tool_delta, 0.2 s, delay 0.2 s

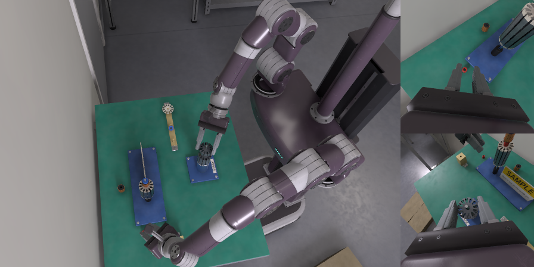R 103 1047 548, -21 73 -65, -95 0 32, 47. L -82 1160 287, -52 72 46, 66 -1 75, 27. Base. Camera 1225, 7 86 50, 100 -8 0

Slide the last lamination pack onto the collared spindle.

R482500519500500500490 L500500500 B500500500
